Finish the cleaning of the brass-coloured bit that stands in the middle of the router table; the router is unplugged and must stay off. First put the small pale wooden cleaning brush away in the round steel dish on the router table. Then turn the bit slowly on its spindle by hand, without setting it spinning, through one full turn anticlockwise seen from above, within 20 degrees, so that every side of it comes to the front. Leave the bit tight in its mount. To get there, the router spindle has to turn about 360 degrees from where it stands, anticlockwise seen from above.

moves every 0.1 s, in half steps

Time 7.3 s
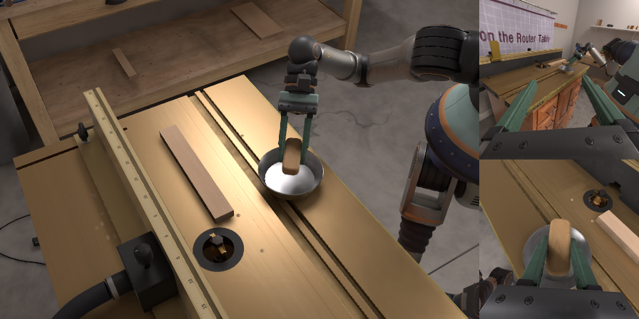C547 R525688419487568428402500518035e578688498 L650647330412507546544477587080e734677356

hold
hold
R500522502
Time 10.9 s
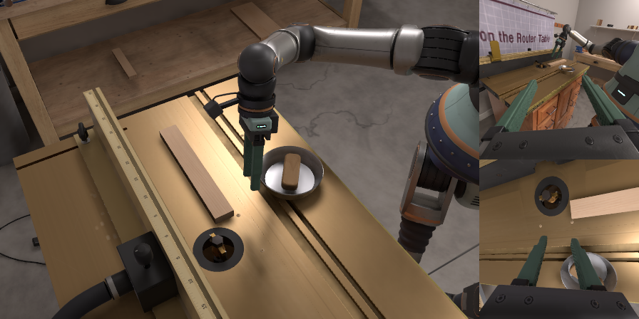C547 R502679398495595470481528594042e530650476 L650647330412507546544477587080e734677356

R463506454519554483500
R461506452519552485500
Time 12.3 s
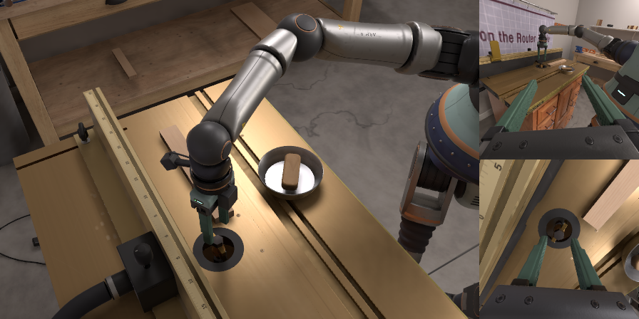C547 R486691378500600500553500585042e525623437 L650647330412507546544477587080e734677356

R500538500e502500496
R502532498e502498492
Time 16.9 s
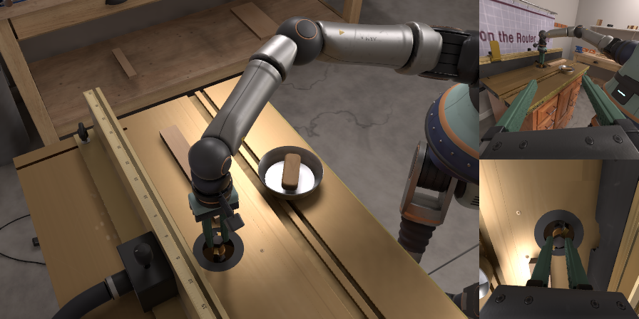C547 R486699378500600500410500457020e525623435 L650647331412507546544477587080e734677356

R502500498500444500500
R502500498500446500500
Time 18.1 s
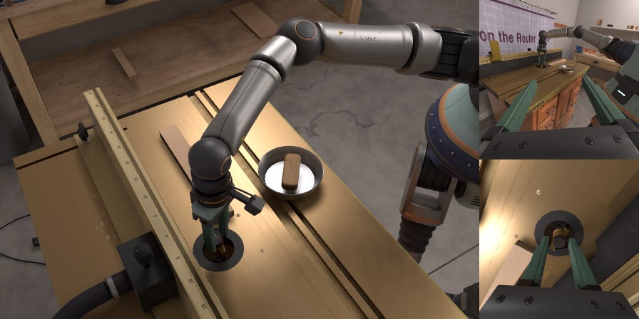C547 R486699378500600500445500417034e525624436 L650647330412507546544477587080e734677356

R500500500500556500500
R500500500500582500500
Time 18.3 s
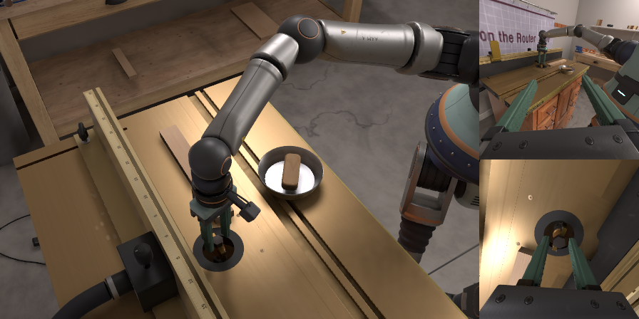C547 R486699378500600500426500433034e526622435 L650647330412507546544477587080e734677356

R500500500500600500500
R498500500500608500500
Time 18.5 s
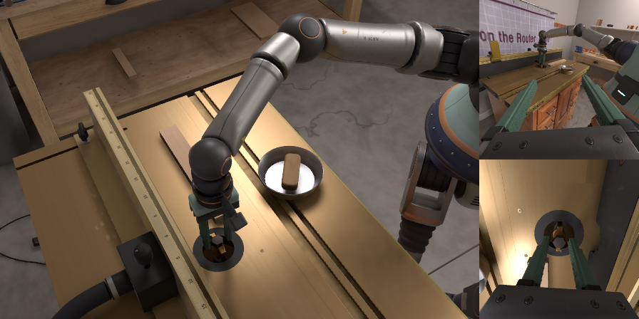C547 R486699378500600500406500466034e526621434 L650647330412507546544477587080e734677356

R500500500500610500500
R500500500500612500500
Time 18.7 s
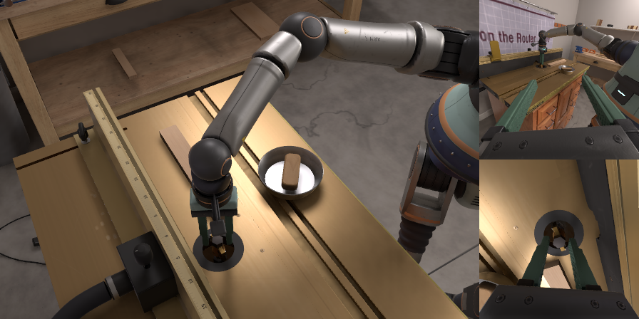C547 R486699378500600500400500506034e527620433 L650647330412507546544477587080e734677356

R500500500498612500500
R500500500498612500500
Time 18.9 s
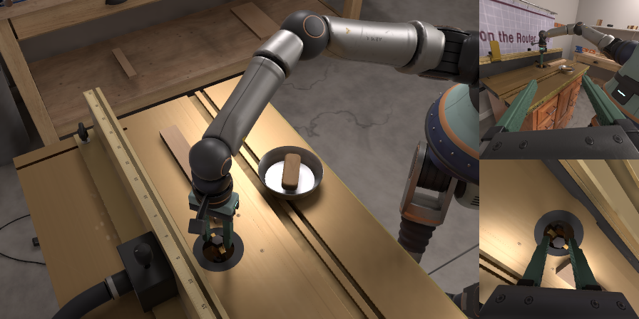C547 R486699378500600500411500546034e527618433 L650647330412507546544477587080e734677356

R500500500500610498500
R500500500500610498500e504494494
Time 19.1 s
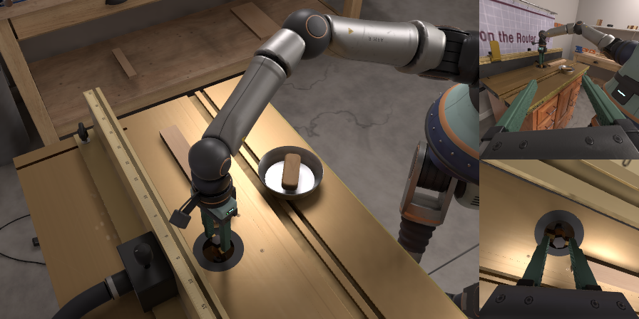C547 R486699378500600500430500571034e528617432 L650647330412507546544477587080e734677356

R500500500500610500500
R500500500500610500500
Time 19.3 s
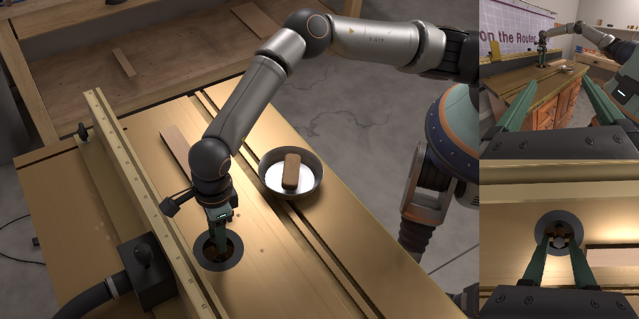C547 R486699378500600500463500593034e528616431 L650647330412507546544477587080e734677356

R500498500500610500500
R498500500498598500500
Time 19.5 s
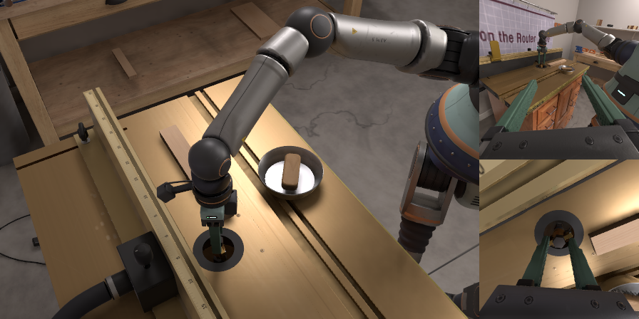C547 R486698378500600500513500599034e529615430 L650647330412507546544477587080e734677356

R500500500500580500500
R500500500500562500500
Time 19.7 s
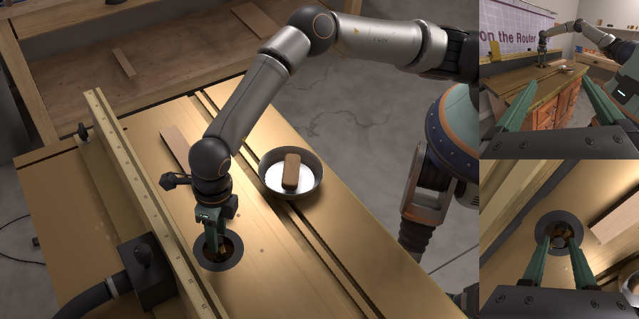C547 R486699378500600500539500592034e529614429 L650647331412507546544477587080e734677356

R500500500500544500500
R500500500500524500500
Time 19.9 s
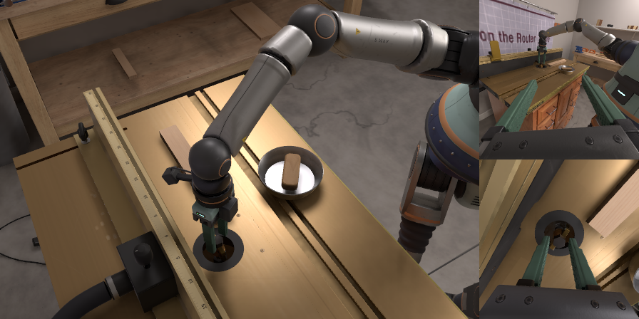C547 R486699378500600500551500586034e530613428 L650647330412507546544477587080e734677356

R500500500500508500500
hold
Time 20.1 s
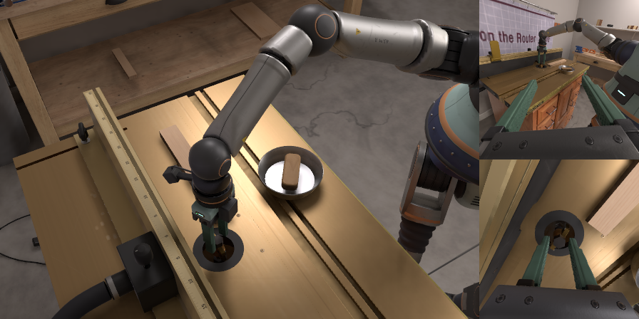C547 R486699378500600500553500585034e530613428 L650647330412507546544477587080e734677356

hold
R500500502500500500483
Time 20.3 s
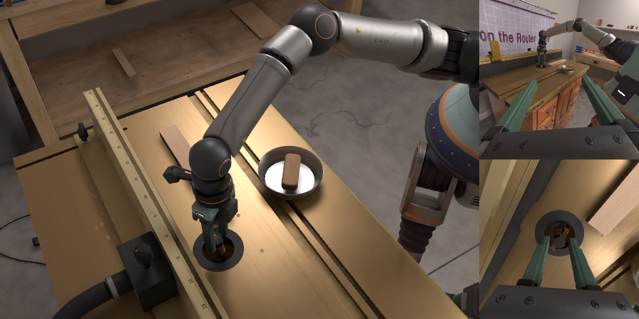C547 R486699378500600500553500585033e530613428 L650647330412507546544477587080e734677356

hold
R500500500
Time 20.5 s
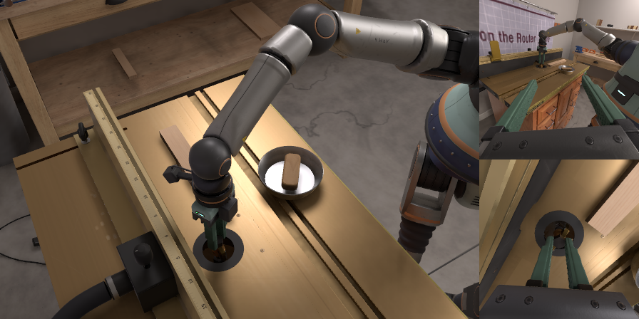C547 R486699378500600500553500585020e530613428 L650647330412507546544477587080e734677356

hold
R500500500500494500500
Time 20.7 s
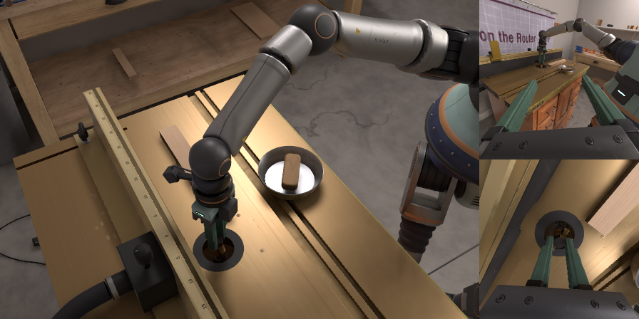C547 R486699378500600500553500585020e530613428 L650647330412507546544477587080e734677356

R500500500500482500495
R500500500500468500500e495508508
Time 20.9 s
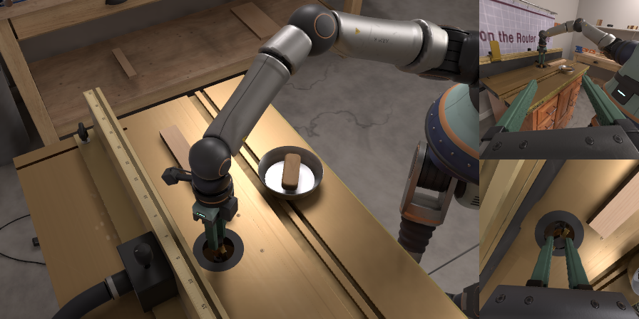C547 R486699378500600500548500588020e530613429 L650647330412507546544477587080e734677356

R500500500500456500500
R500500500502448500500
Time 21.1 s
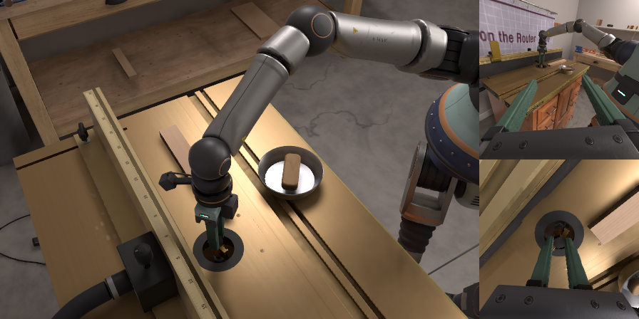C547 R486699378500600500528500596020e529614430 L650647330412507546544477587080e734677356

R500500500502444500500
R502500500500446500500
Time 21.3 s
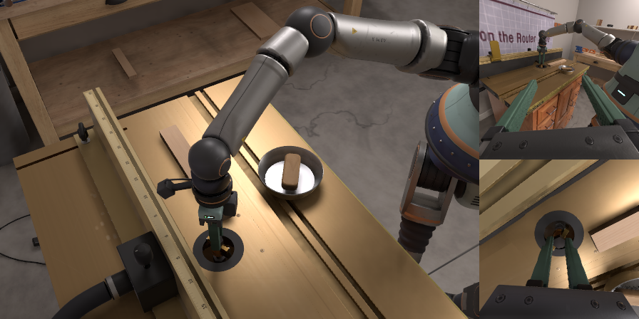C547 R486699378500600500508500600020e529615430 L650647330412507546544477587080e734677356

R502500500500446500500
R502500500500446500500
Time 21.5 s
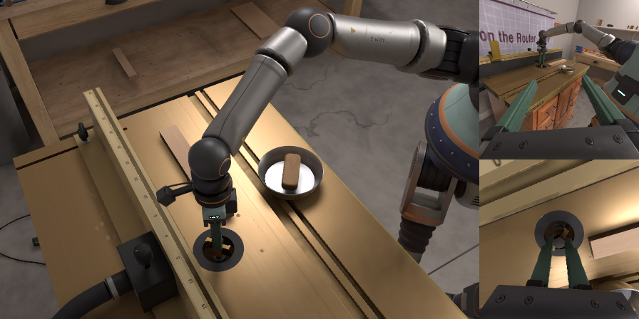C547 R486699378500600500493500600020e528615431 L650647330412507546544477587080e734677356

R502500500500446500500
R502500500500444500500
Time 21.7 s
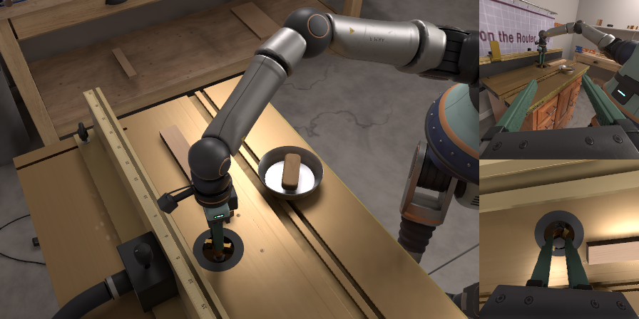C547 R486699378500600500468500595020e528616431 L650647330412507546544477587080e734677356

R502500500500444500500
R502500500500446502500
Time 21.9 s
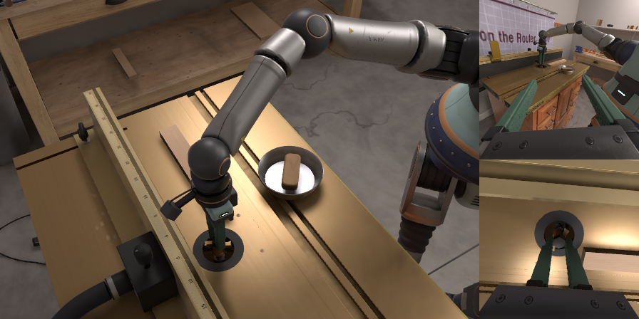C547 R486699378500600500454500589020e528617431 L650647330412507546544477587080e734677356

R502500502500446502500
R502500502502446500500
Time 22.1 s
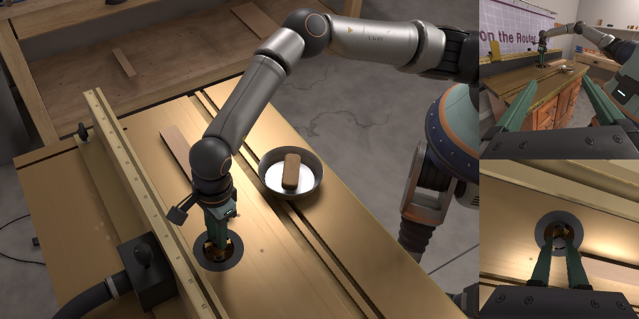C547 R486699378500600499433500574020e528617432 L650647330412507546544477587080e734677356

R500500502502444500500
R500500502502444500500
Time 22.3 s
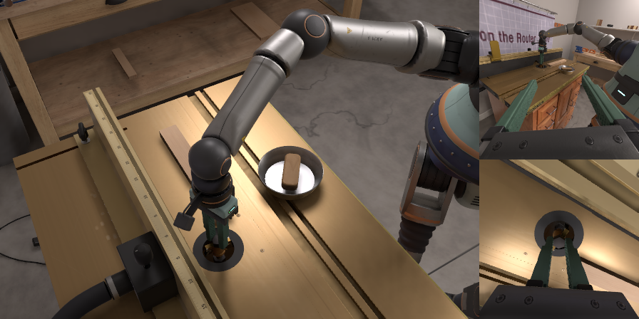C547 R486699378500600500419500559020e527617432 L650647330412507546544477587080e734677356

R500500502502446500500
R500500502500446500500
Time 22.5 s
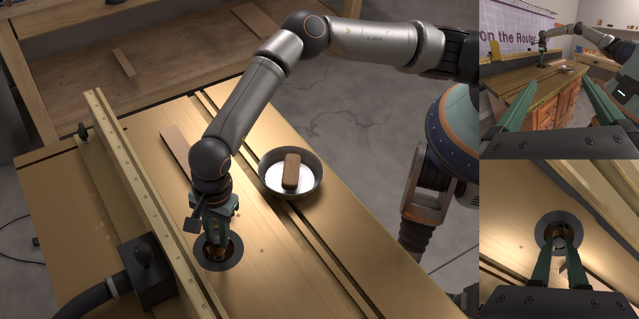C547 R486699378500600500409500542020e527618433 L650647330412507546544477587080e734677356

R500500502500446500500
R500500502502446500500
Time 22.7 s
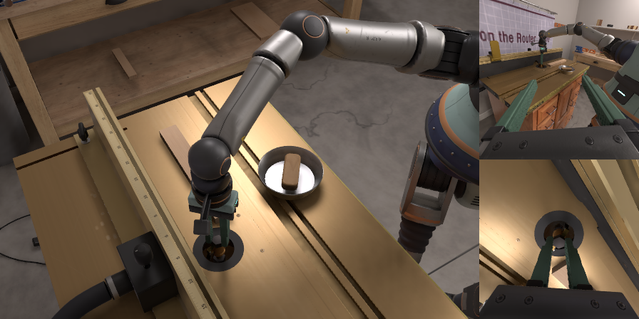C547 R486699378500600500402500522020e527618433 L650647330412507546544477587080e734677356

R500500502502446502500e496510504
R500500502500446502500
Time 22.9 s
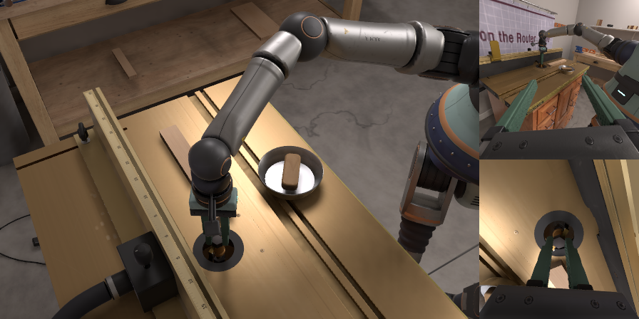C547 R486699378500600500400500502020e527619433 L650647330412507546544477587080e734677356

R500500502500446500500
R500500502502446500500
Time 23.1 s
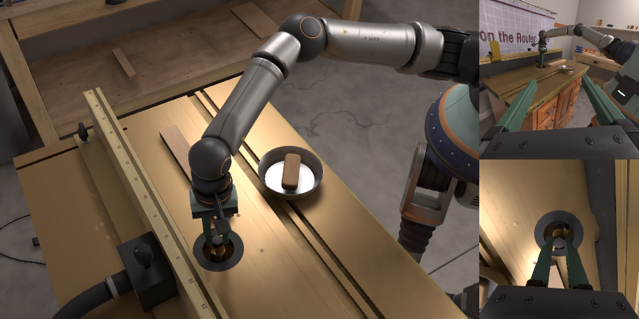C547 R486699378500600500402500482020e526620434 L650647330412507546544477587080e734677356

R500500502502446500500
R500500502502444500500
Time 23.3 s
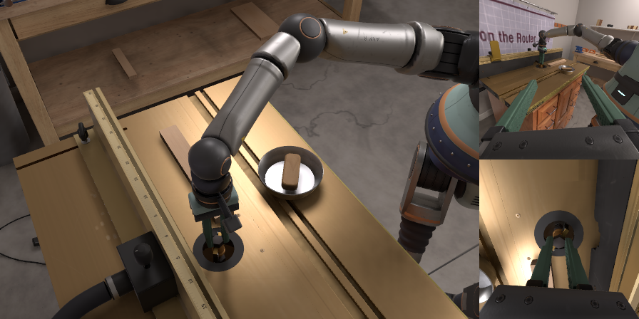C547 R486698378500600500408500462020e526620434 L650647330412507546544477587080e734677356

R500500502500444500500
R500500502500446502500
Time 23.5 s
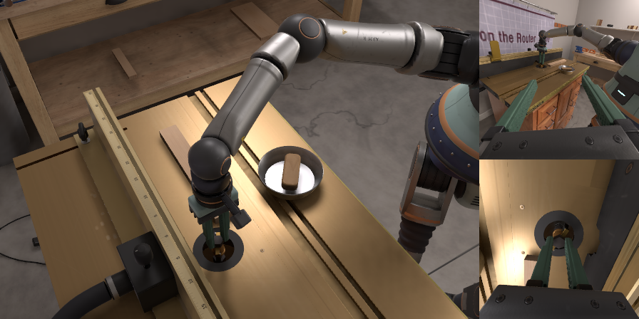C547 R486698378500600500417500444020e526621434 L650647330412507546544477587080e734677356

R500500502502446502500
R500500500502450500500
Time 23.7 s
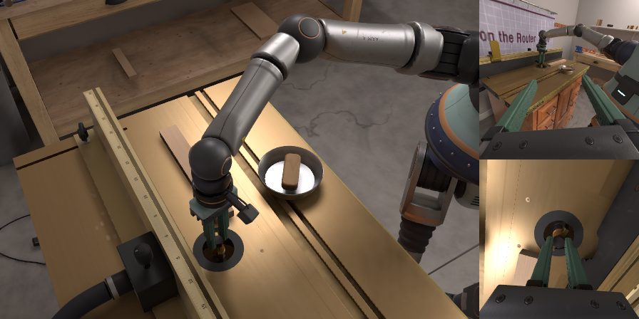C547 R486698378500600500430500429020e526621434 L650647330412507546544477587080e734677356

R500500500500458500500
R500500500500470500500
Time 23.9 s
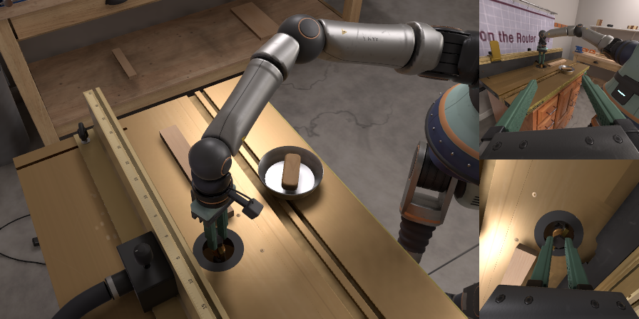C547 R486698378500600500441500419020e526621435 L650647330412507546544477587080e734677356

R500500500500480500500
R500500500500488500500
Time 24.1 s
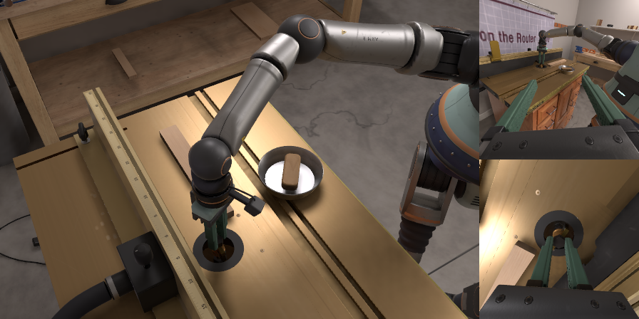C547 R486698378500600500445500416020e526621435 L650647330412507546544477587080e734677356

hold
hold
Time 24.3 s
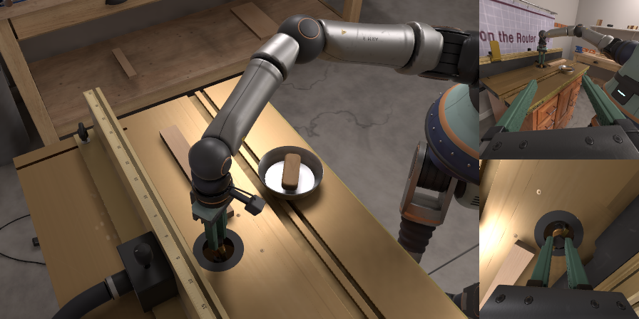C547 R486698378500600500447500415020e526621435 L650647330412507546544477587080e734677356

R500500500500500500516
hold
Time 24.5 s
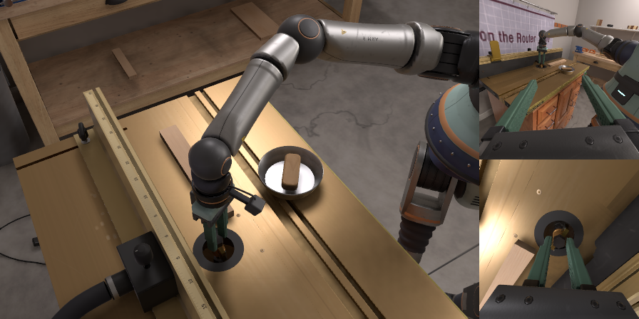C547 R486698378500600500447500415025e526621435 L650647330412507546544477587080e734677356

hold
hold
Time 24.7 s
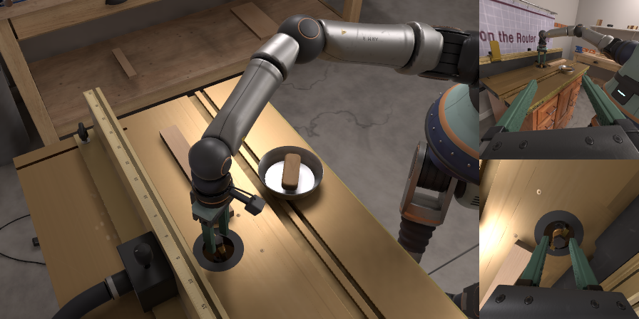C547 R486699378500600500447500415036e526621435 L650647330412507546544477587080e734677356

R500496500
R500478500
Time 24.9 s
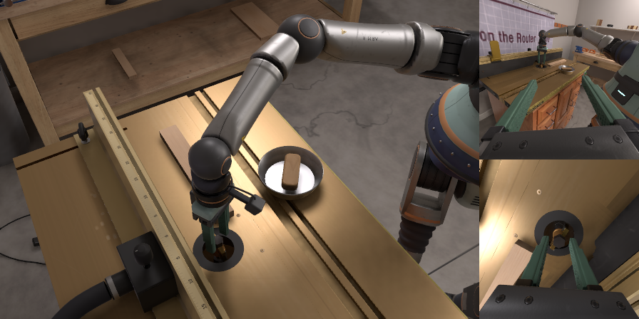C547 R486698378500600500447500415036e526621435 L650647330412507546544477587080e734677356

R500456502500500502540
R504432504495500510540e499484542
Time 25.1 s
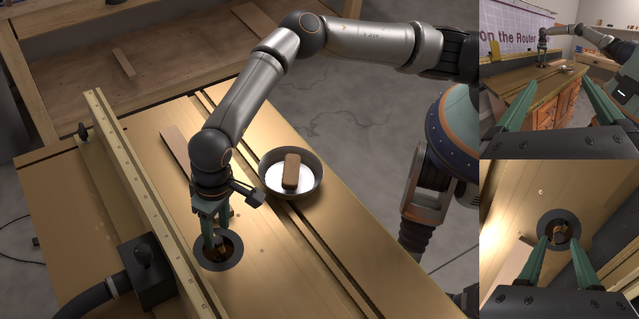C547 R486694378499600500447500415040e526620436 L650647330412507546544477587080e734677356

R511420509487500521540
R523424517484500527500
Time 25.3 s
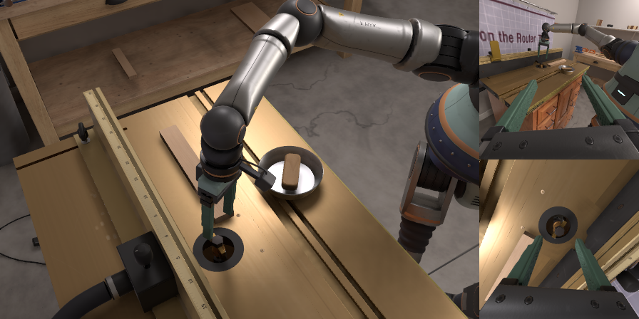C547 R488683379489599494448489415063e526619444 L650647330412507546544477587080e734677356

R534440524484500527500
R540454524484500525500
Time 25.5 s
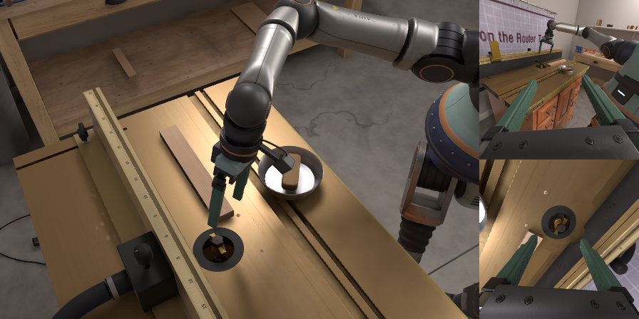C547 R492677382479597487450478416080e525622455 L650647330412507546544477587080e734677356

R539466522485500523500
R535474518489500517500
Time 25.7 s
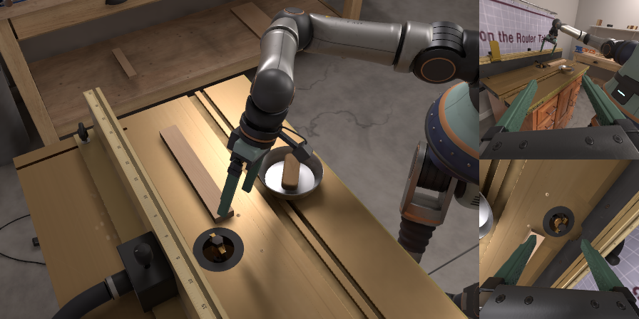C547 R496674384471594482452469418080e525634462 L650647331412507546544477587080e734677356

R527482516495500510500
R515490511498500506500
